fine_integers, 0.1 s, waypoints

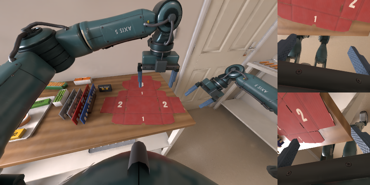R 476 -317 91, -4 58 -81, -27 -79 -55, 110. L 411 -67 253, 0 0 -100, 0 -100 0, 110. Base. Head 0 42. Camera 113 0 476, 74 0 -67, 0 -100 0
47609,-31742,9072,-25075,3338,1661,11000,41109,-6693,25270,-31411,2,-10,11000,0,0,0,2,7341

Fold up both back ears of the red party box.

52118,-25917,8321,-26028,2111,2215,11000,41110,-6678,25259,-31417,3,2,11000,6,-38,2,-1,7341
